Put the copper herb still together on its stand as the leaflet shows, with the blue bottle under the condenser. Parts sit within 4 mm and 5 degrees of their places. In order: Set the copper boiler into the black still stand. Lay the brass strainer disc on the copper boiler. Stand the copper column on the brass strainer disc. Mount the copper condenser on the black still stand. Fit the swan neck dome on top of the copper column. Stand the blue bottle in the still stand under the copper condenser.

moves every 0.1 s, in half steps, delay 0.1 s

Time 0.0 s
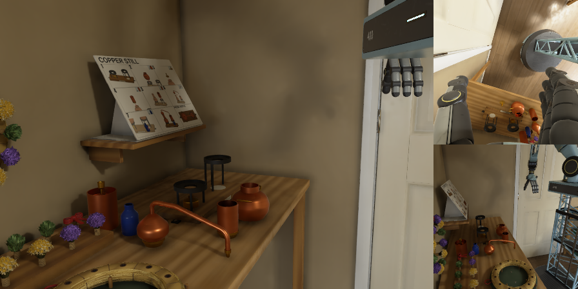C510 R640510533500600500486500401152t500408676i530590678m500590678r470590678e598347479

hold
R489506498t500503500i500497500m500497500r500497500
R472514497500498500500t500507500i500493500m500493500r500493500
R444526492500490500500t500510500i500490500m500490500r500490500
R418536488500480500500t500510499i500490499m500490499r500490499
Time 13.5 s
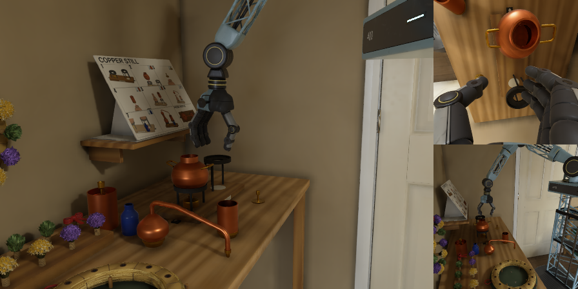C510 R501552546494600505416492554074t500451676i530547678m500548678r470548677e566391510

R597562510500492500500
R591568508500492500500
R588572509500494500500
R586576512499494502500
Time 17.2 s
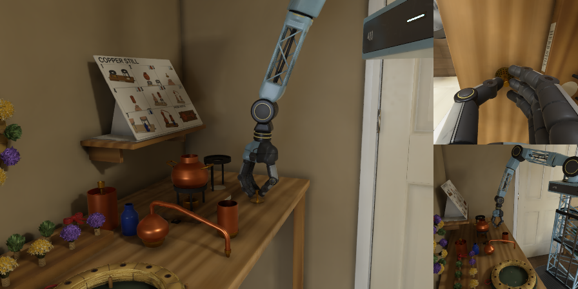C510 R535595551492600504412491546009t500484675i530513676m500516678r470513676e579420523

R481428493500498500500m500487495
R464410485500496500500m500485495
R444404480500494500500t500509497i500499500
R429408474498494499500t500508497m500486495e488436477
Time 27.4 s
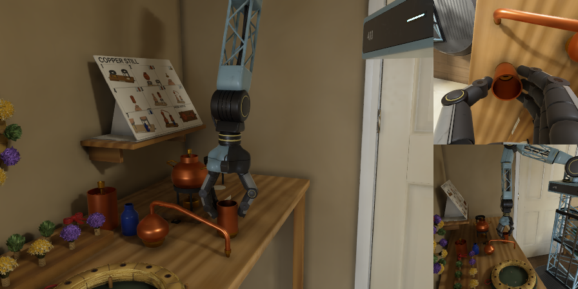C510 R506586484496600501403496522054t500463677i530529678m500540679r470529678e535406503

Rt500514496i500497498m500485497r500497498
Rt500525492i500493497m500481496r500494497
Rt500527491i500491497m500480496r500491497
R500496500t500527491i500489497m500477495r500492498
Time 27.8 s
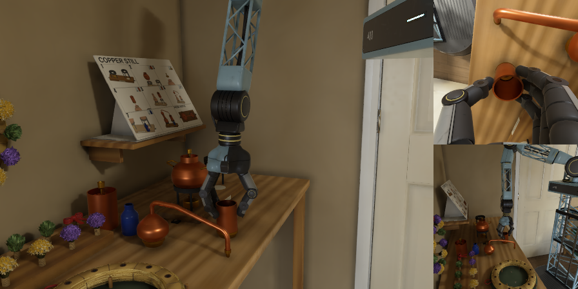C510 R506586484496600501403496522051t500465675i530528677m500540678r470524676e535406503

R500480500i500488497m500476495
R500462500
R496448507i500489497e471436452
R493444512499498497500e454428433
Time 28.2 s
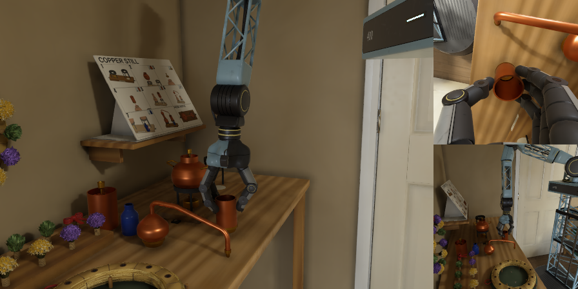C510 R506581484496600501403496522051t500466675i530527677m500540678r470523676e535402502

R486442515e449428422
R485446517500498500500e480440448
R486454519e523462493
R488462521
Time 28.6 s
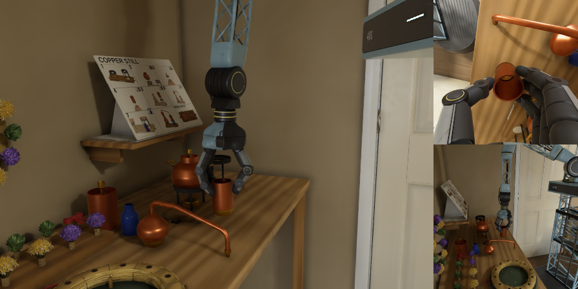C510 R503570488496600501402496521051t500466675i530527677m500540678r470523676e528388489

R485464524
R483464520500498500500e543482517
R479452527e543474510
R469432540500496500500e560466513
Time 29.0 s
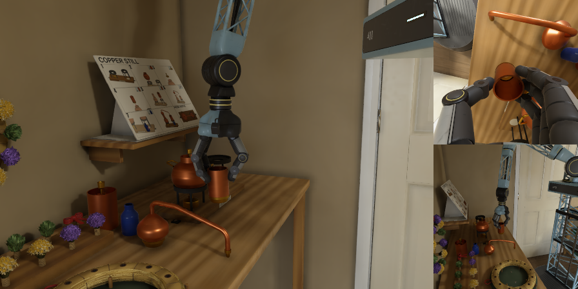C510 R500563492497600501402497520051t500466675i530527677m500540678r470523676e538384494

R464416555e583468525
R463410562500496500500e587474527
R462410563e580478523
R460412562499496502500
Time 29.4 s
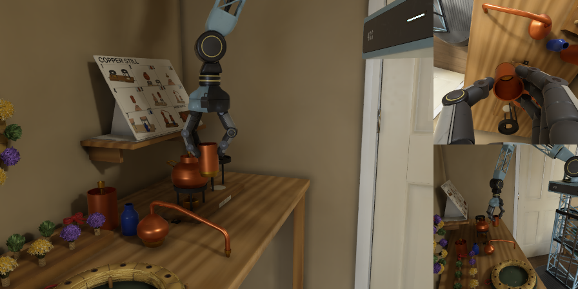C510 R493546503497600501402497518051t500466675i530527677m500540678r470523676e552378497

R460418569499496502500
R460428578500496500500
R456448583500496500500
R453474586e508538529
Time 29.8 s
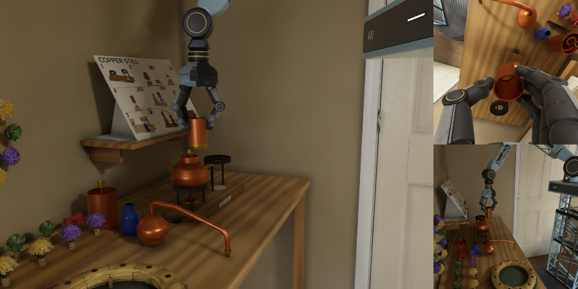C510 R485530518497600500401497515051t500466675i530527677m500540678r470523676e563375500

R460500574502498501500e497548528
R474524550502498501500e488544523
R487538522
R494544506
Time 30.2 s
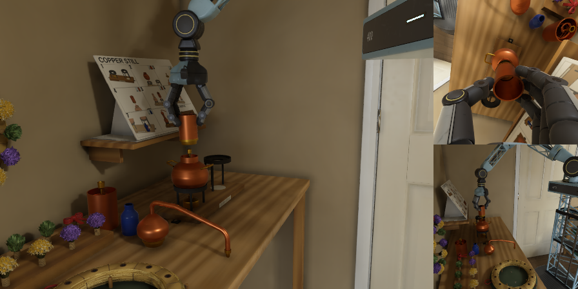C510 R478531531497600500401497514051t500466675i530527677m500540678r470523676e563384505

R500538500
R501520498
hold
hold
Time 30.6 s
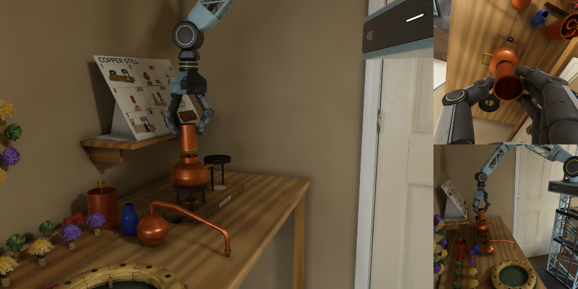C510 R478538531496600500401496514051t500466675i530527677m500540678r470523676e560388507

hold
hold
R504506498500500504500
R508514495500500507500
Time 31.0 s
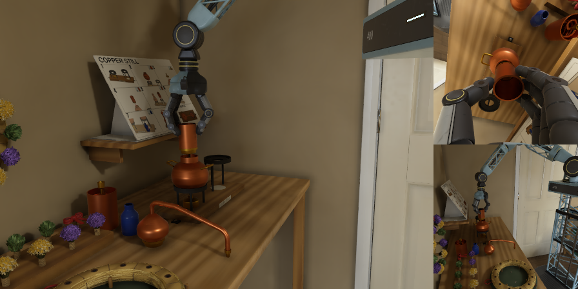C510 R478537531496600501401496514051t500466675i530527677m500540678r470523676e560388507

R509520496t500525492m500475494
R503520499
R500520500
R500518500
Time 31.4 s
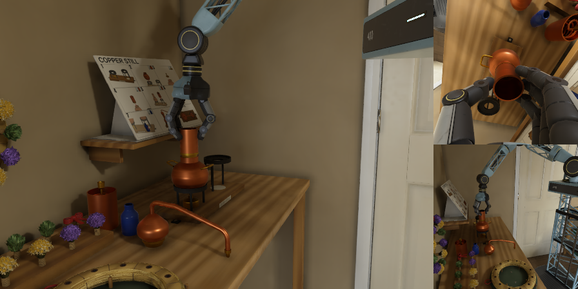C510 R479542531493600501401493514051t500466675i530527677m500540678r470523676e561389508

hold
hold
hold
hold
hold
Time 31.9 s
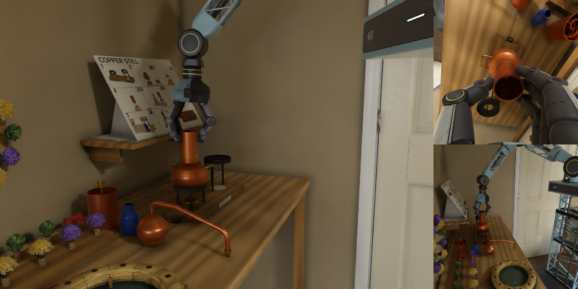C510 R479543531493600501401493514051t500466675i530527677m500540678r470523676e560390508

Rt500513497i500495499m500487498r500496499
Rt500501500i500499500m500499500r500499500
Rt500499500i500501500m500501500r500501500
hold
Rt500500499i500501500m500501500r500502500
Rt500499500i500501500
Rt500496500i500505500m500505500r500506500
Rt500490501i500514500m500509500r500516501
Rt500487500i500518500m500510499r500521501
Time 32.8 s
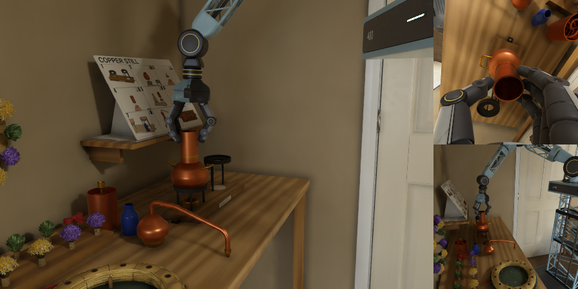C510 R479543531493600501401493514059t500461675i530532678m500544679r470528677e560391508

Rm500508499
Rt500495500i500507500m500503499
R500496500i500501500m500499500
R500482500t500496500i500503500m500502500r500504500
